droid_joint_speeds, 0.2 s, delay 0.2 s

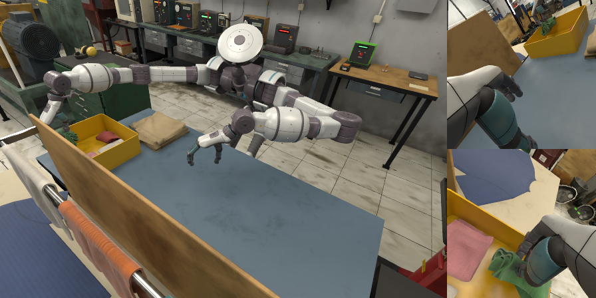R joints 131 39 -80 44 81 -76 5, 999 -461 144, -21 1 -98, 98 -1 -21, 7, tips 20 47 151, 31 73 154, 7 75 154. L joints 140 68 -94 118 88 -49 15, 718 209 160, 13 -12 -99, -76 63 -17, 93, tips 21 -1 153, 30 -114 155, 5 -114 155. Torso joints 266. Base. Camera 1314 715 825, -65 -45 -61, -60 80 5

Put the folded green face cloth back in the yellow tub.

[-0.11, 0.03, 0.02, 0.06, -0.02, 0.06, 0.02, 1.00, 0.000, 0.000, 0.000, 0.000, 0.000, 0.000, 0.000, 0.000, 0.000, 0.00, -0.01, 0.00, 0.00, 0.00, 0.00, 0.01, 0.22, 0.000, 0.000, 0.000, 0.000, 0.000, 0.000, 0.000, 0.000, 0.000, -0.001, 0.000, 0.000, 0.00]
